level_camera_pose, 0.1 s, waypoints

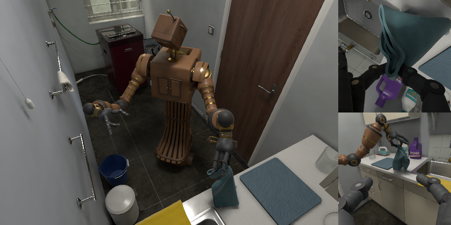R -276 770 793, 92 0 -40, -40 1 -92, 69, tips 0 -45 145, 23 101 131, 0 42 147, -23 101 131. L 269 819 518, 6 83 -56, 66 39 64, 5, tips 0 10 145, 23 -84 143, 0 -12 146, -23 -77 145. Camera 1998, -1 67 74, 100 1 0
R431693448592500460460501408069t500500500i500500500m500500500r500500500 L567705379506583444566539564005t500500500i500500500m500500500r500500500

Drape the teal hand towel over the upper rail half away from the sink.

R431693448591500459459500409069i500502499m500499500r500502499 L554690384496574433530565570000t500478488i500495497m500532482
